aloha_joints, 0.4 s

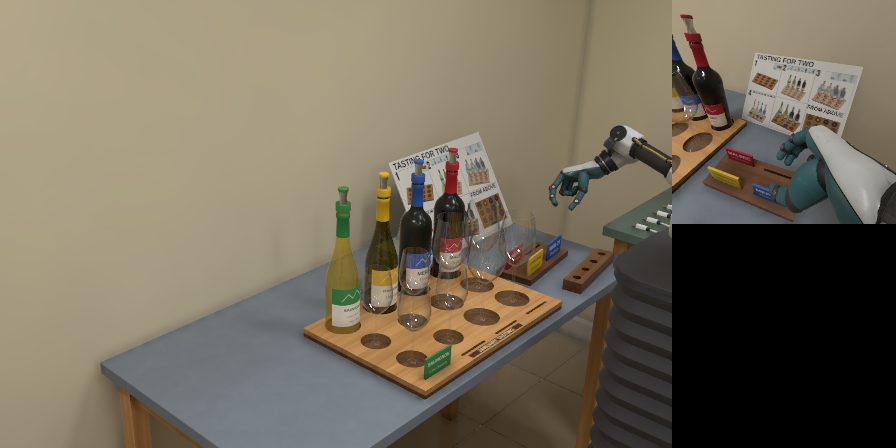R joints 25 41 77 77 -72 -6, 536 -386 168, -2 55 -84, 99 12 5, 32, tips 15 23 124, 24 70 125, 6 70 125, -10 40 66, -22 39 59. Torso joints 403. Base. Camera -499 1535 989, 65 -65 -39, -71 -71 0
[0.441, 0.724, 1.347, 1.343, -1.251, -0.111, 0.33, 0.015, 0.023, 0.124, 0.024, 0.070, 0.125, 0.006, 0.070, 0.125, -0.010, 0.040, 0.066, -0.022, 0.039, 0.059, 0.403, 0.000, 0.000, 0.000]

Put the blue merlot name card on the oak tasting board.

[0.454, 0.639, 1.157, 1.318, -1.187, -0.293, 0.33, 0.015, 0.023, 0.124, 0.023, 0.070, 0.125, 0.007, 0.070, 0.125, -0.010, 0.040, 0.066, -0.022, 0.039, 0.060, 0.403, 0.000, 0.000, 0.000]
